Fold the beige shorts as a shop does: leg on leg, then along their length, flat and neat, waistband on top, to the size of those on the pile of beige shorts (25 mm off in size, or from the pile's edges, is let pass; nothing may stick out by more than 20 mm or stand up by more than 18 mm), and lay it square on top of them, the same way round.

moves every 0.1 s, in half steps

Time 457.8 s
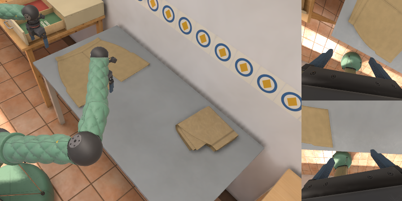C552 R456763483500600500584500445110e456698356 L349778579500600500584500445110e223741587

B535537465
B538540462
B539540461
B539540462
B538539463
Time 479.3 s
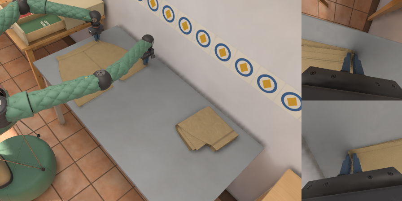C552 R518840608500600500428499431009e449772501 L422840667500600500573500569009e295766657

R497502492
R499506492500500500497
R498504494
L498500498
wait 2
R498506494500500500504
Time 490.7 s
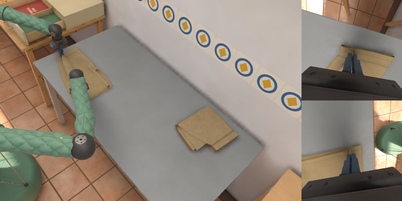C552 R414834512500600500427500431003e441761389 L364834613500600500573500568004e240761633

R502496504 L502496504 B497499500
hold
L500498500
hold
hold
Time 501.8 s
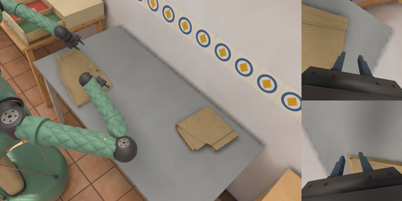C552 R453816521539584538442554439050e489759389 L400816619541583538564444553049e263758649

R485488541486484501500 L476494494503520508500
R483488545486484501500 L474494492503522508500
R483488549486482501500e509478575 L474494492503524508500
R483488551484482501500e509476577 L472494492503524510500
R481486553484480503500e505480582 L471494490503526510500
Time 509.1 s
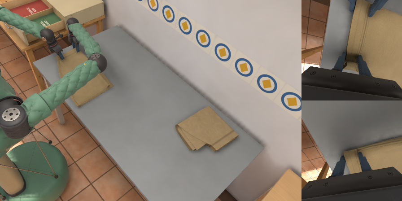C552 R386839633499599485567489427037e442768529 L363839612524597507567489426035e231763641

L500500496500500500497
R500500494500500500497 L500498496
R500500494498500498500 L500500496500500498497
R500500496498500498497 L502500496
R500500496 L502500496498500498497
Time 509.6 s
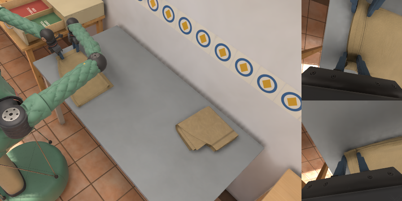C552 R386839633501599484567487427031e441767529 L363839612525597506567488426028e231764641

R502500496500500500497 L502500494
R502500496498500500500 L500500496498500500497
R502500496498500500497 L500500496
L500500496500500500497
R500500496502500500497
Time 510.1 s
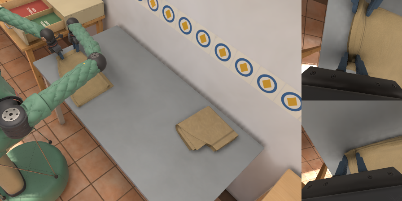C552 R387839632501598482567486427024e441767529 L364839611526597505566486427023e231764641

L500500498500500500497
R500500498500500500497
L498500498500500500497
R498500498500500500497
R500500498 L498500498500498500497
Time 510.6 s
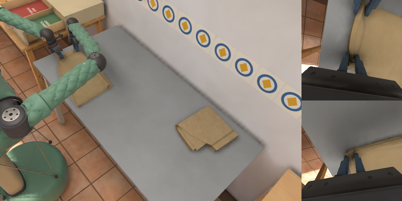C552 R387839632502598482567485427018e441767529 L364839611526596505566485427017e230764641

R500502498502500500497
hold
R500500498502500502497 L500502496500500502497
R500500500500500502493 L500502496500500502493
hold
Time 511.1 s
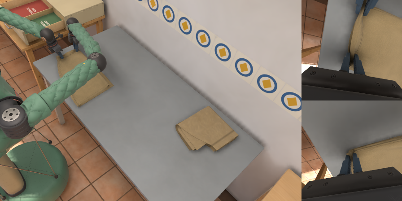C552 R387839632502598482567486427009e441767529 L364839611526596505567486427012e230764641

R500500498502500500497 L498500498502500500495
hold
R502500496502502500497 L500502496
L500502496500500502500
R502500498500500500500 L498502496500500502496
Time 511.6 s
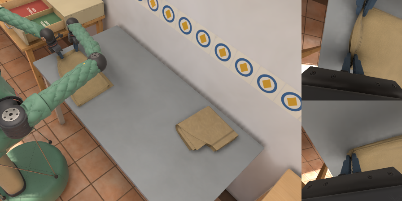C552 R387839632502598483567486427006e441767529 L364838611526596505567486427008e231764641

hold
L498504498
hold
L498504498500500502497
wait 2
R502488498 L498492496
R500474496 L498478496
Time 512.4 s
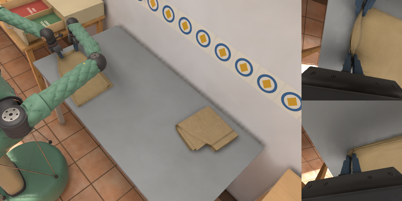C552 R386838632501598482567486427006e441767529 L364837611526596505566486427006e231764641

R502464496 L500466496
R504456494 L503456492
R507446490 L505448488500500500497
R509440487 L507444488
R513438485 L511440485
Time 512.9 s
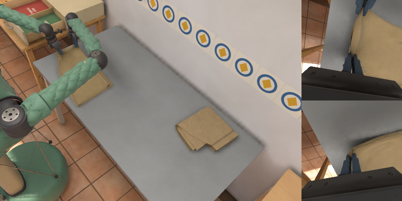C552 R388827631502598483567486427006e443760527 L365826610526596505567486427005e231761641

R517436481 L515436479e522478507
R522438477 L520438475e530472508
R524436471 L522438471
R528440468 L526442468
R530442468 L528444466
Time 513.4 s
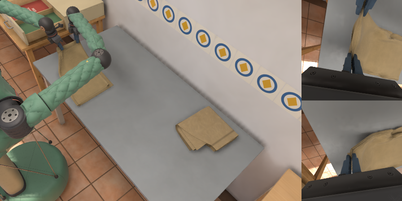C552 R393811624502599483567486427006e450752520 L371810603526597505567486427005e239753643

R532444464502500502500 L533446462
R535446460 L533450460502500502500
R539450456506500504500 L537452456508500507500e579456511
R543454453509500509500 L539454452509500509500e592446508
R545458449511500511500 L543458451511500509500
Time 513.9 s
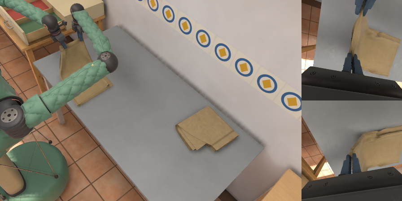C552 R403798614498599487567492426006e461746507 L381797593522597509567492426005e259741646

R545462449509500511500 L543464449511500511500
R545464449509500509500 L543468449509500511500
R545470449509500509500 L543470449509500509500e601456491
R547474449511500509500 L544474447509500509500e601456487
R545478449509500511500e540514434 L543480449509500509500e599462482
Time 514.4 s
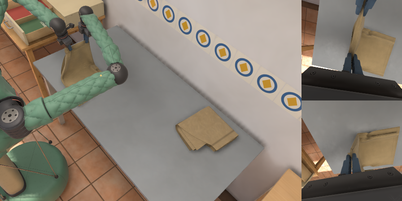C552 R415790601489599497568505426006e474747488 L393789579513597519567505426005e286727644

R543482451509500509500 L543484451509500509500
R539486456508500507500 L537486456510500507500
R533492462508500507500 L531490462508500507500
R526494470506500506500 L524494470506500504500
R515494481 L513496481
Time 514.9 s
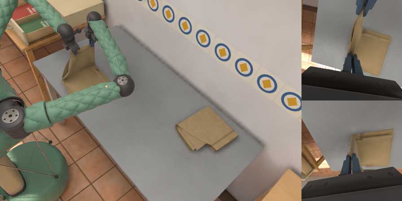C552 R425788590482598504567515427006e482750472 L403787569507596526567515427005e307720638

hold
hold
L498498498
L500498496500500502500
hold
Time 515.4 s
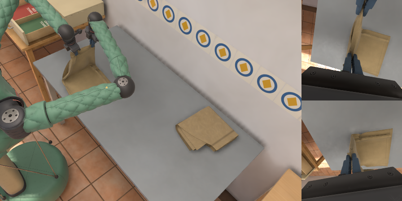C552 R426787589482598504567515427006e483750471 L404787568507596526567515427005e308720638

hold
hold
R500496498
R502496496502500500500 L500496496
R511496487504500502500 L509496485504500502500
R522496473506500504500 L522496471506500504500e551488481
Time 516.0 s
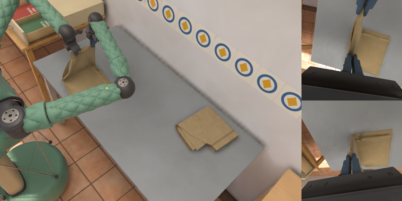C552 R427787588481598505567516427006e484751469 L404787567506596527566516427005e311719637

R533498462508500507500 L533498460508500507500e568484474
R541500455508500507500 L537500454507500509500e580488469
R543502453509500509500 L541504453509500509500e586490466
R543506451509500509500 L541506451509500509500e593492458
R545512449509500509500 L544510447509500509500e595496452
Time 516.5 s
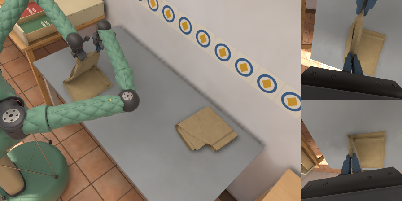C552 R438789577475596512565526429006e489757452 L415788556499594534565526429005e331713627

R546514447511500509500 L546516447509500509500e598500448
R548518447511500511500 L546520447511500509500e598504446
R547522449511500511500 L546524447511500509500e596508442
R543528453511500511500 L543528451511500509500
R539530454511500509500 L539530454511500511500
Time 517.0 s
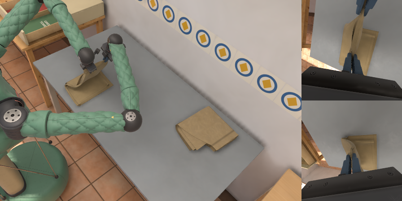C552 R451795562466591522562539432006e493767429 L428795541491590543562539432005e356712611

R537534458509500509500e502538432 L535534456509500511500
R537538460509500509500 L535538458509500509500e575502431
R533540462511500511500e496546440 L533540462511500509500e571480418
R530540464511500511500 L531540462511500509500e571494424
R526548468511500509500 L524548468509500509500e564528442
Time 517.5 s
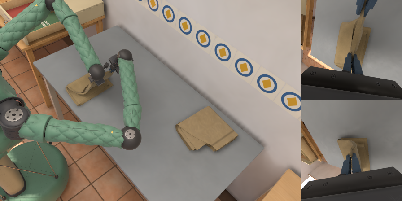C552 R460806551457585530558551437006e492777410 L438806530483584552558551437005e375711592

R524544475509500509500 L522544475509500509500
R519544481509500509500 L517544479509500509500
R517544483509502509500 L515546479509500509500
R513542483510502507500 L513544483507500509500
R511542485510500507500 L509544485508500507500
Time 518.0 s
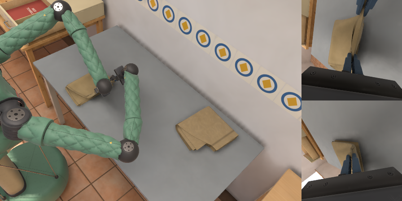C552 R466819545451579538553561441006e490786399 L444819524476577559553561442005e387719580

R509538491508500507500 L505538490508500507500
R504534494506500506500 L504534494508500507500
R502526496506500504500 L502528496
R500520498 L498522496504500502500
R500516498 L498518498502500502500
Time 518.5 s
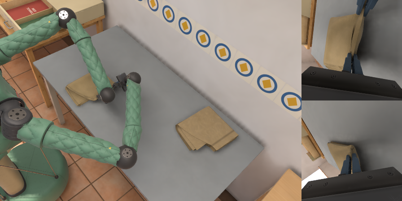C552 R468829543447574542550567445006e488792394 L446829522473573563551567445005e393726574

R500512500 L498514500
R500506500
L496500500
hold
R498496502502500500500
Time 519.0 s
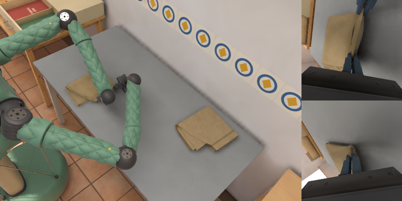C552 R469831543447574542550567445006e488793394 L446831521473573563550567445005e394727574

hold
hold
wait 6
R500500498502500502500 L498500498502500502500
R502504494 L502506494504500502500
R507510492504502504500 L505510490504500504500
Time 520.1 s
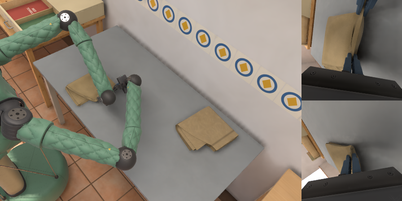C552 R469832542446573542550568446006e488794393 L447832521472572564550568446005e395728572

R507512492506502504500 L505510490504500504500
R507512490506500504500e497510492 L505512492506500504500
R507510492506500504500 L505512490506500504500e520520467
R505508492506500504500 L505510492504500504500
R504506494 L503506492504500504500
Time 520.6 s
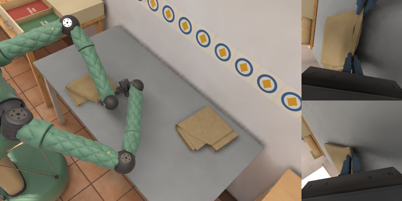C552 R471835539443568546546573449006e486796389 L449836518469568567547572449005e399731566

R502502498502500500500
R498500500
L496498502
hold
hold
hold
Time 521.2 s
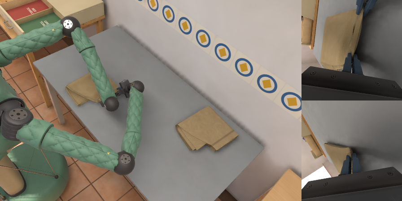C552 R472836539443568546546573450006e486796389 L450836518469567568546573449005e400732565

hold
R498494502500500500526 L496494502500500500527
R498490500 L496492502
R498488500 L498490500
R500488496 L500488498
R502490494 L502488494
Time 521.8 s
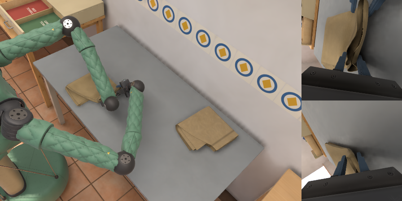C552 R472835539443568546546573450032e486796388 L450835517469567568546573449032e400731565

R505492490 L505490490
R509492487 L509492485
R513490481 L513490481
R520484477496500496500 L520486477496500496500
R524478475491500491500 L522478475491500491500
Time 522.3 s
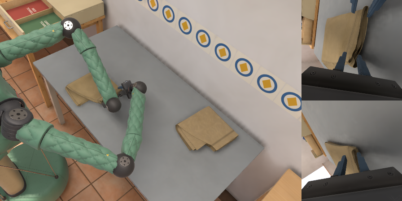C552 R476833534444569546547572449032e485794385 L454833513469568567547572449032e401731561

R521466479485500487500 L518466477485500487500
R521454481481500483500 L515456479481500483500
R517446489477500478500 L511448485477500478500
R512444497473500476500e516454537 L507444490475500476500
R506446504472500474500e519448553 L500446498474500474500
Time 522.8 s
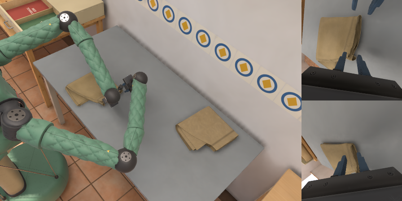C552 R482821530457585531557553437032e488784389 L458821508482583553557552437032e395725570

R501452508475500476500e516458555 L496454502475500476500
R498470506485500485500e510482537 L496472502483500487500e480498535
L498486500e497502510
hold
hold
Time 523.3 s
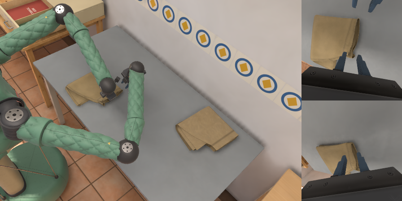C552 R483815531467592521562538431032e490777395 L458815508492590542562538431032e389722579

hold
L496496502500500498500
R494496504
R494496506 L496498500
hold
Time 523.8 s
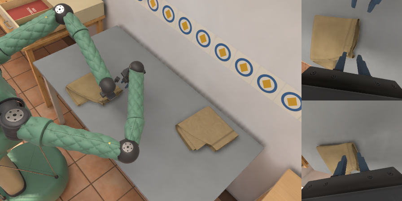C552 R482815532467592521562538431032e490777396 L458815508492590542562537431032e389722579

R496498502
hold
hold
hold
R485494511496500496526 L481496509496500498526
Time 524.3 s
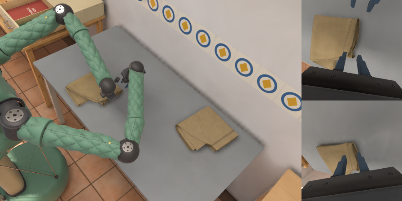C552 R482815532467592521562537431032e490777396 L458815508492591542562537431032e389722579

R472494524494500494500 L467494518494500494500
R464494534493500490500 L456494525491500491500
R462494536493500488500 L452494525489500491500
R455494537491500487500 L448494527489498491500
R453494537491500487500 L444496528489498491500
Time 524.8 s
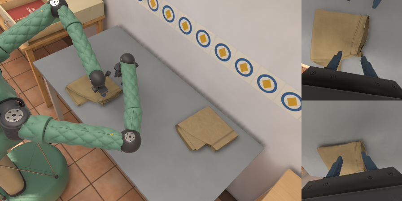C552 R472814541477596513565525429058e492775408 L446814515500594533565525429058e379721593

R451496541491500487500e506484569 L440496532487500489500
R447496543489502485500 L438496534487500489500
R445494545487502483500 L436496534487500489500e435510570
R445494545489500485500 L434498534485500489500e431512568
R443498544489500485500 L434498534485500487500
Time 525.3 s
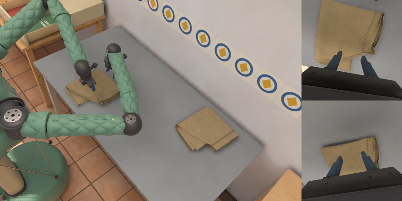C552 R458814554490599503567509427058e493769428 L428814524510597520567508426058e361721612

R445498545489500483500 L434498536485500487500
R445500543489500485500 L436500536487500489500
R445504543489500487500 L436504534489500491500
R445510543491500487500 L438512532489500491500
R447518539493500490500 L440518532491500491500e420536553
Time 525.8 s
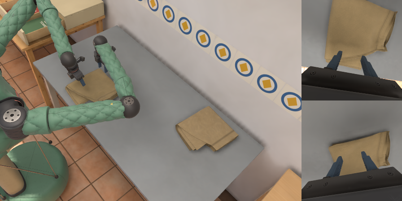C552 R444816565503600493567492426058e490765451 L412816534520598508567492426058e338728630

R450524535493500490500 L444524530491498491500e423538547
R452526533493500490500 L448526529491498491500e425540541
R458526529493500491500 L452526525492500493500
R462526526495500492500 L457526521492502493500
R467524520494500494500 L463526518494500494500
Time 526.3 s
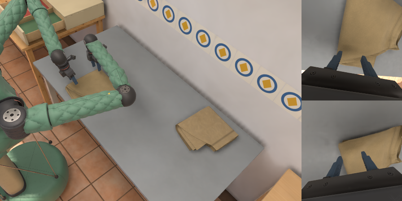C552 R432824574512598486566482427058e485766469 L399824542528596500566481427058e318737641

R473518516496500496500 L471518514494500496500
R483508509 L484510507
R494500500500500498500 L494502500
hold
hold
